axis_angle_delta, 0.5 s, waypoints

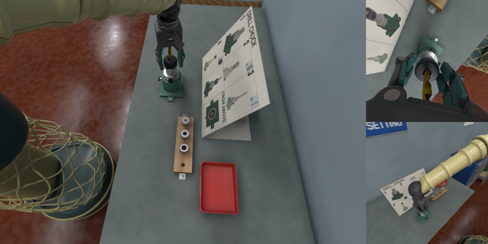R 764 157 156, 0 -1 -100, -100 -5 0, 60. Camera 729 -357 668, 8 44 -89, 99 -15 1

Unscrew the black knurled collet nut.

position: 0.0 0.1 0.1; rotation: 0.00 -0.01 1.00 10.8; gripper: 3.8
